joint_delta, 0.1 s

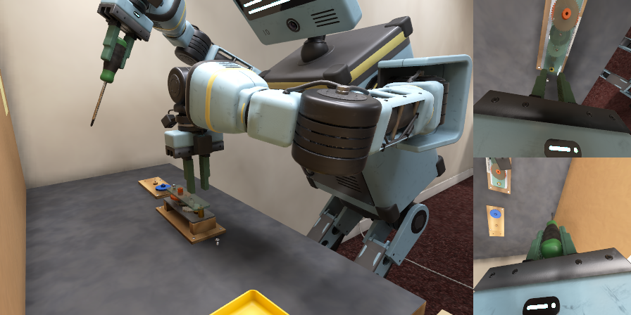R joints 149 18 -83 69 -84 94 -76, 615 -84 376, 40 12 -91, 69 61 39, 29. L joints 117 24 -78 100 -91 101 -4, 487 72 109, -1 0 -100, -99 -17 1, 22. Torso joints 360. Base. Camera 658 642 322, -41 -88 -25, -91 42 -2

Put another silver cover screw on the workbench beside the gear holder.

R500501500501500500500472 L507409491421484494511500 B500500500
